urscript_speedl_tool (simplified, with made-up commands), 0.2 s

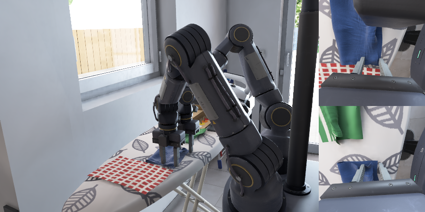R 80 463 1032, 0 100 0, 87 0 -49, 42. L 15 463 922, 0 100 0, 87 0 -50, 42. Base. Camera 1399, -1 26 96, 100 5 0

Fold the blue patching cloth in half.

right: speedl(in_tool([-0.003, 0.012, 0.003, 0.00, 0.00, 0.00]), a=5)
right: rq_move(159)
left: speedl(in_tool([0.001, 0.006, -0.004, 0.00, 0.00, 0.00]), a=5)
left: rq_move(157)
set_base([0.000, 0.000, 0.00])
